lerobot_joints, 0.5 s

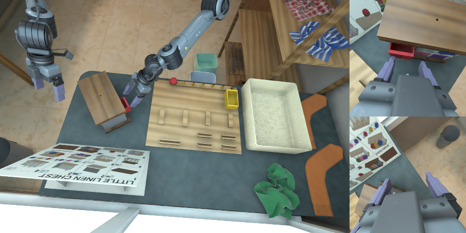R joints -21 26 -5 125 18 -84 40, 385 -375 219, 36 -31 -88, -65 -76 0, 94. L joints 20 17 -60 84 -33 -31 26, 394 -96 97, 21 -61 -76, -95 -32 -1, 66. Torso joints 579. Base. Camera 792 -10 796, -36 14 -92, 20 98 7
{"right_j1.pos": -20.7, "right_j2.pos": 26.0, "right_j3.pos": -5.2, "right_j4.pos": 124.8, "right_j5.pos": 18.1, "right_j6.pos": -83.9, "right_j7.pos": 40.4, "right_grip.pos": 100, "left_j1.pos": 20.4, "left_j2.pos": 16.7, "left_j3.pos": -60.2, "left_j4.pos": 84.1, "left_j5.pos": -32.6, "left_j6.pos": -30.7, "left_j7.pos": 25.8, "left_grip.pos": 70, "t1.pos": 579.4, "forward.pos": 0.0, "left.pos": 0.0, "turn_left.pos": 0.0}

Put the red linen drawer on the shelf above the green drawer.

{"right_j1.pos": -20.7, "right_j2.pos": 26.0, "right_j3.pos": -5.3, "right_j4.pos": 124.8, "right_j5.pos": 18.2, "right_j6.pos": -83.9, "right_j7.pos": 40.4, "right_grip.pos": 100, "left_j1.pos": 22.5, "left_j2.pos": 11.1, "left_j3.pos": -61.0, "left_j4.pos": 78.4, "left_j5.pos": -31.7, "left_j6.pos": -31.4, "left_j7.pos": 25.0, "left_grip.pos": 70, "t1.pos": 579.4, "forward.pos": 0.0, "left.pos": 0.2, "turn_left.pos": 0.0}
